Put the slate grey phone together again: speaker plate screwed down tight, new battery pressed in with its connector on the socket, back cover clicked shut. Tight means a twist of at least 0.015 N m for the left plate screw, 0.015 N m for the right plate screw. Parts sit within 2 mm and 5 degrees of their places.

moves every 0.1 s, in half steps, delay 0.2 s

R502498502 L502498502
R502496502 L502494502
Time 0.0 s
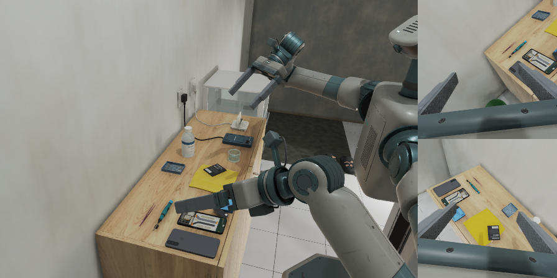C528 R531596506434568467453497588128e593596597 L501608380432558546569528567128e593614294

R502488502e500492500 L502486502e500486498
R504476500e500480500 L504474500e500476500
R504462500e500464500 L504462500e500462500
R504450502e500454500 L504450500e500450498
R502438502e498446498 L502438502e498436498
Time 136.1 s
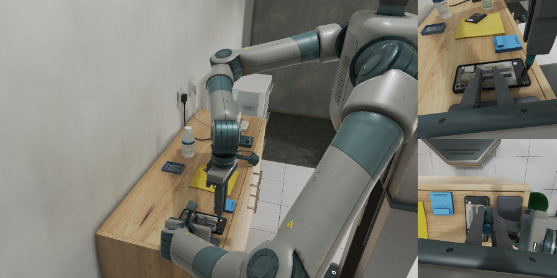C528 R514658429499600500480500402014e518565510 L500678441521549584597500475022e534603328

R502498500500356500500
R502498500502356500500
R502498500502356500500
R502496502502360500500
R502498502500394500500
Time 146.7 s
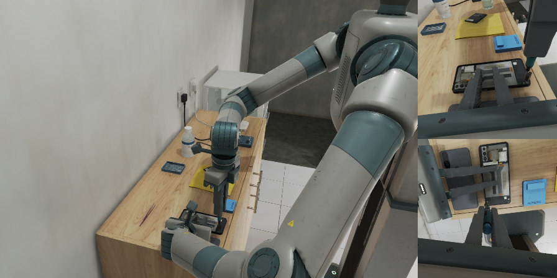C528 R514659429499600500552500585014e534600511 L500678441521550584597500475022e534603328

R504510504
R504502504
R504490504
R504478504
R504472502
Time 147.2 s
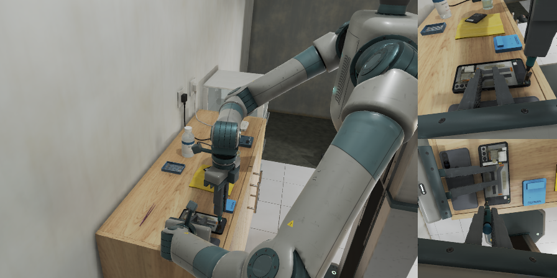C528 R515659429499600500553500585014e534600512 L500678441521549584597500475022e534603328

R502478502500500500500
hold
hold
hold
R502496500
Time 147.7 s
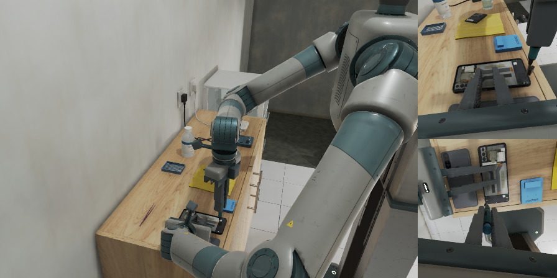C528 R515656429500600500553500585014e533598512 L500678441521549584597500475022e534603328

R502494500500492500500e488482503 L504502500
R502494500500456500500e473458507 L504488500
R500496502500416500500 L502472498
R502498502500384500500 L499454488
R502498502500372500500 L495444472
R504498502500368500500 L488440445
R502498502500368500500 L482442425
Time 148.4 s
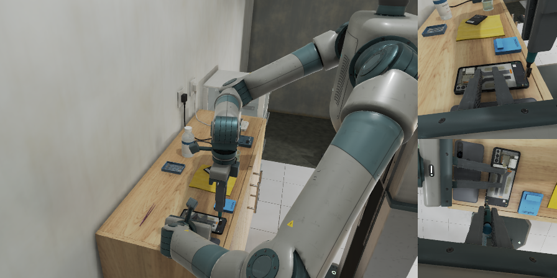C528 R515655429499600500508500600014e527589513 L499674439521550584597500475022e534599325

R502498502500366498500 L486458437
R502498502500366498500 L493476467
R500498502500366500500
R502498502500368500500
R502498502500368500500
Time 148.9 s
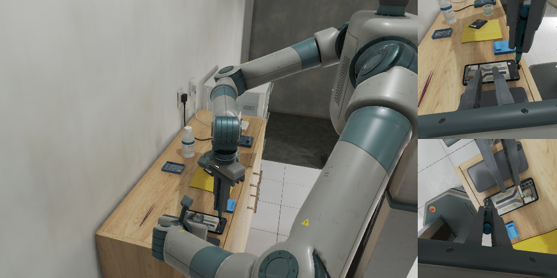C528 R515655429499600500416499555014e522578513 L497665428521550584597500475022e536592318

R502494502498374500500
R495482513488406503500e498484538
R487472525477446506500e508498580
R478472540467476509500e522516618
R477480547459488510500e534522633
